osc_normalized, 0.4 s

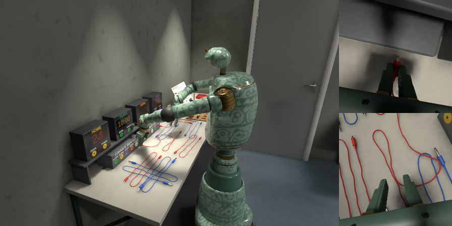R 407 -115 131, 17 40 -90, 92 -40 0, 29. L 614 85 50, 27 -6 -96, -21 -98 1, 11. Base. Camera 149 1291 753, 19 -92 -34, -98 -19 -2

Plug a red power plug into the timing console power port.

[0.000, 0.000, 0.000, 0.000, 0.000, 0.000, 0.46, 0.047, -0.014, -0.001, 0.000, 0.000, 0.000, 1.00, 0.000, 0.000, 0.000]
